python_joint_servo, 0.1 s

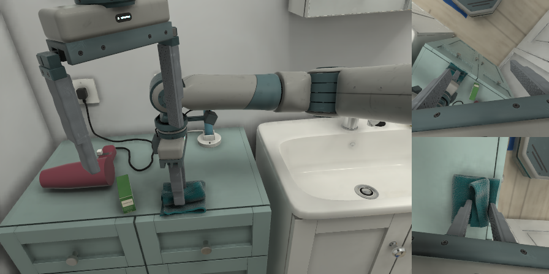R joints 65 35 -68 92 73 -97 11, 639 -205 36, -3 4 -100, -66 75 5, 38. L joints 106 10 -85 98 107 -96 89, 520 -53 312, 0 0 -100, 0 100 0, 128. Torso joints 712. Camera 227 117 500, 60 -62 -51, -74 -67 -6
right.servo_j([1.142, 0.608, -1.190, 1.606, 1.266, -1.684, 0.194])
right.gripper.move(0.038)
left.servo_j([1.854, 0.174, -1.476, 1.708, 1.866, -1.672, 1.562])
left.gripper.move(0.128)
torso.move(0.712)

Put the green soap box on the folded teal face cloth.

right.servo_j([1.156, 0.609, -1.183, 1.616, 1.281, -1.702, 0.202])
right.gripper.move(0.042)
